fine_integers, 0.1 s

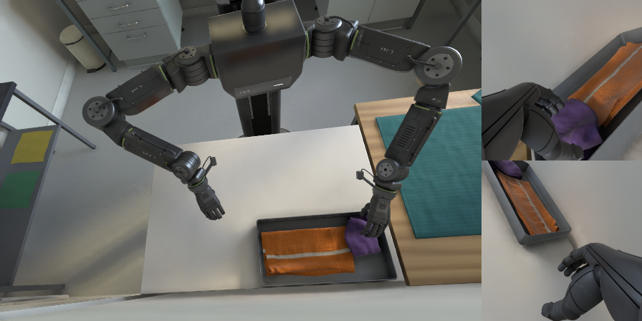R 456 -232 123, 0 0 -100, 94 35 0, 50, tips 12 8 105, 18 70 105, 4 71 105, -11 71 103, -23 73 92. L 590 238 71, 19 -25 -95, -91 32 -27, 58, tips 13 -4 104, 18 -75 105, 3 -74 105, -11 -75 103, -23 -77 91. Base. Camera 708 -72 959, -44 -6 -90, 15 98 -13
45604,-23213,12273,17875,25822,52,5019,1250,771,10459,1779,7030,10527,359,7070,10511,-1101,7069,10252,-2301,7252,9182,59042,23787,7096,-17517,25382,-5029,5795,1264,-407,10446,1798,-7485,10526,321,-7439,10511,-1071,-7511,10252,-2328,-7661,9111,0,0,0

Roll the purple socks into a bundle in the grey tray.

45575,-23177,12306,17876,25818,57,5015,1258,710,10477,1762,7098,10548,378,7080,10503,-1097,7074,10248,-2314,7278,9124,55654,24120,10202,-15976,26552,-5997,6005,1272,-284,10439,1794,-7576,10517,324,-7528,10508,-1067,-7584,10244,-2318,-7708,9095,-9,-12,0
